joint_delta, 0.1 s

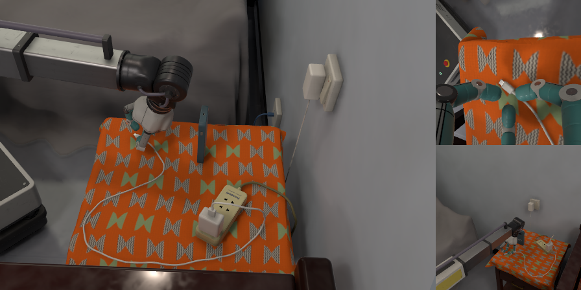R joints -36 166 173 10 -112 25, 580 437 579, -40 -9 -91, 89 20 -42, 21, tips 0 -18 133, 16 9 133, -16 10 133. Torso joints 323. Camera 1221 9 1382, -45 50 -74, 69 72 6

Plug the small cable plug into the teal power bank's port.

R500500500500500500499t500500501i500500500m500499500 T498
